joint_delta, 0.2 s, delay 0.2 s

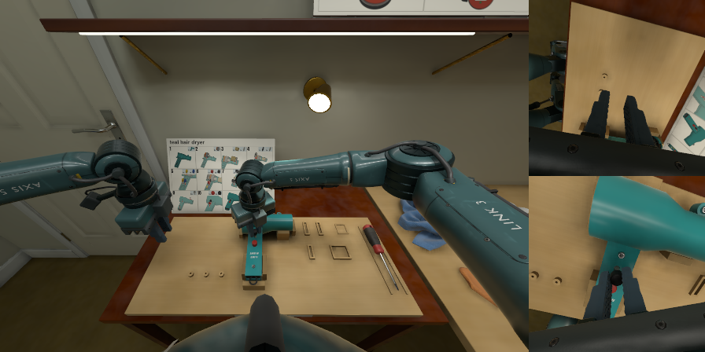R joints 89 8 -104 87 -91 76 50, 434 29 832, 0 0 -100, 50 -87 0, 15. L joints 96 64 -98 124 -89 86 -30, 371 248 914, 0 -1 -100, 100 0 0, 20. Torso joints 349. Base. Head 0 38. Camera 116 0 1289, 79 0 -61, 0 -100 0

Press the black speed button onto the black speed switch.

R488497492493490490499486
